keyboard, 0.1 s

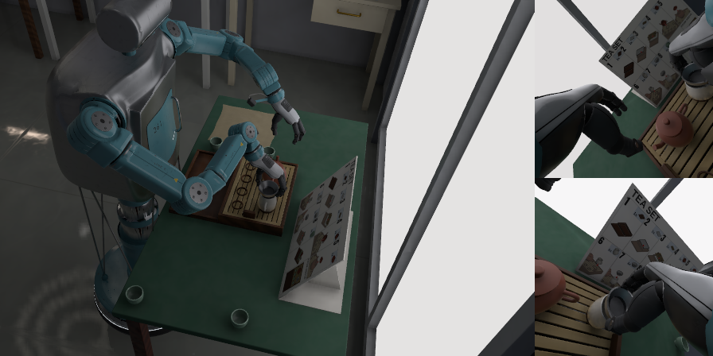R 98 1138 1090, 0 100 0, 89 -1 -46, 55, tips 14 8 125, 21 78 125, 4 79 125. L 145 1061 1267, 0 100 0, -89 0 45, 62, tips 15 -8 124, 21 -85 126, 4 -85 125. Base. Camera 1280, 6 71 70, 100 -8 0

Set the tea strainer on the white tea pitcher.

R> f1 w1 x15
